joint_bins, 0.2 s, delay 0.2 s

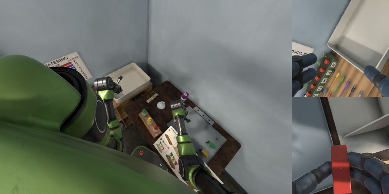R joints -31 12 79 -33 -92 -126, 451 -66 181, -36 -19 -91, -82 53 21, 17, tips 0 -17 144, 12 17 146, -12 16 146. L joints 41 -10 138 18 -106 46, 398 484 412, 46 63 -63, 14 -75 -65, 66, tips 0 42 145, 12 -41 147, -12 -41 146. Torso joints 803. Base. Camera 92 35 1043, 45 26 -86, 50 -87 0

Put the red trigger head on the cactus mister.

101 130 134 119 119 147 4 128 128 128 128 128 128 128 128 128 128 128 128 128 128 128 134 128 128 128 128 128 128 128 128 128 128 128 128 128
